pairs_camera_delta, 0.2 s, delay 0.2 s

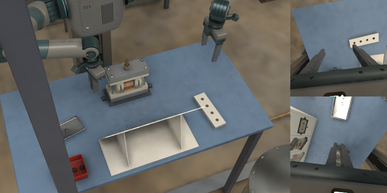R -224 -38 1699, -4 59 80, -61 -65 45, 12. L 298 -212 1782, -4 59 81, 36 76 -54, 98. Base. Camera 2420, 3 -59 -81

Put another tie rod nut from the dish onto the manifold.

R: position x=+36 y=-46 z=-10 rotation rx=+2.3 ry=-29.3 rz=-39.8 grip=-5 | L: position x=+0 y=+0 z=+0 | base forward=+0 left=+0 turn_left=+0.0
